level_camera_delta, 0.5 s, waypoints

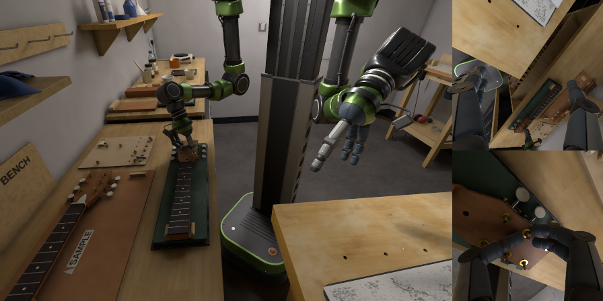R -195 508 780, -15 98 11, -79 -19 59, 11, tips 0 -14 129, 12 13 130, -12 13 131. L 226 283 378, -24 96 -17, -78 -29 -56, 126, tips 0 75 145, 12 -74 147, -12 -74 147. Base. Camera 557, -1 56 83, 100 2 0

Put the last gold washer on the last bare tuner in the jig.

R487455506496506503558t500468517i500528515m500527515 L500500500 B500500500
